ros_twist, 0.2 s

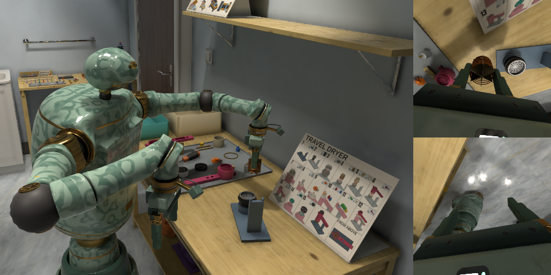R 397 -300 218, 0 0 -100, 0 -100 0, 110. L 559 281 158, 0 0 -100, -1 -100 0, 49. Base. Camera 664 -1049 792, -20 90 -38, 97 23 3

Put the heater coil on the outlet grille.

right_twist: {linear: {x: 0.000, y: 0.000, z: 0.000}, angular: {x: 0.00, y: 0.00, z: 0.00}}
right_gripper: {position: 0.110}
left_twist: {linear: {x: -0.014, y: -0.234, z: -0.023}, angular: {x: -0.05, y: 0.01, z: 0.03}}
left_gripper: {position: 0.043}
cmd_vel: {linear: {x: 0.000, y: 0.000}, angular: {z: 0.00}}
